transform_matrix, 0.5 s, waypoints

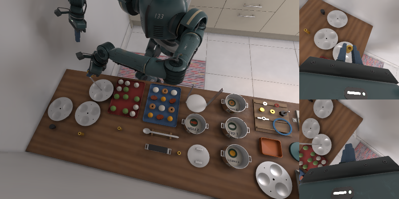R 448 -293 246, 50 -7 -86, -17 -99 -2, 0. L 544 -58 238, 50 -49 -71, -70 -71 -1, 17. Base. Camera 596 476 833, -24 -29 -93, -68 73 -6
right matrix: 0.849 -0.170 0.501 0.448 -0.154 -0.985 -0.073 -0.293 0.506 -0.016 -0.862 0.246; gripper: 0.000
left matrix: 0.503 -0.705 0.500 0.544 -0.506 -0.709 -0.491 -0.058 0.701 -0.006 -0.713 0.238; gripper: 0.017
base: 0.000 0.000 0.000

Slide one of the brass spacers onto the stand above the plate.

right matrix: 0.849 -0.169 0.501 0.448 -0.154 -0.985 -0.072 -0.293 0.506 -0.016 -0.862 0.246
left matrix: 0.502 -0.704 0.502 0.557 -0.505 -0.710 -0.491 -0.071 0.702 -0.007 -0.712 0.225; gripper: 0.010
